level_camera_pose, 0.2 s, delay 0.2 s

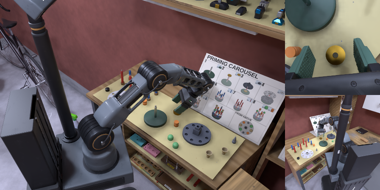R 165 860 946, -64 77 -3, -5 0 100, 72. Base. Camera 922, -1 64 77, 100 2 0
R541715487436577497495500600072 B500500500

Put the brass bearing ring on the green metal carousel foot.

R541722487437577497495500600072
